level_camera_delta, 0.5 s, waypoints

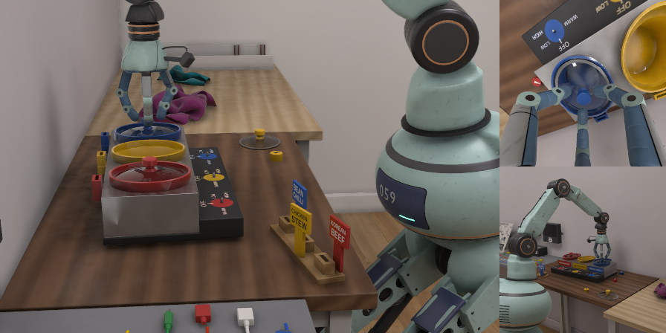R -199 326 1286, 0 100 0, -77 0 -64, 40, tips 0 -29 146, 24 13 146, -24 14 146. Base. Camera 456, 0 32 95, 100 0 0

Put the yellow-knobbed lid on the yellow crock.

R560480566500494500502t500500500i501501500m498501500 B500500500
